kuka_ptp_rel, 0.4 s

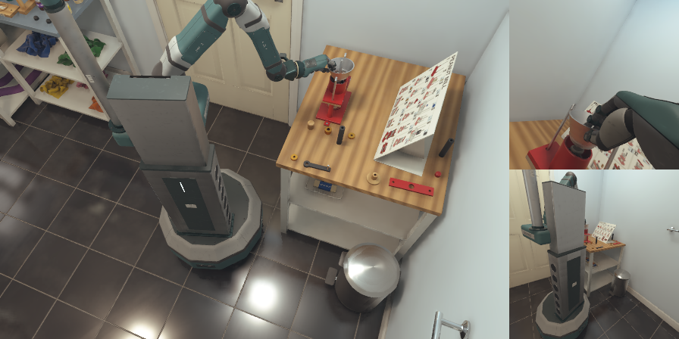R joints 71 39 125 -61 14, 278 -560 992, 35 -57 -74, 6 -78 63, 0, tips 14 39 124, 24 50 125, 6 53 126. Torso joints 679. Base. Camera -856 -416 2125, 50 9 -86, 7 -100 -6

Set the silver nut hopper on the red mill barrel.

PTP_REL {A1 0.56, A2 0.10, A3 0.02, A4 0.95, A5 4.78}
SET_thumb({thumb_x 1.6, thumb_y 0.3, thumb_z -0.9})
SET_middle({middle_x 0.0, middle_y 1.7, middle_z 0.9})
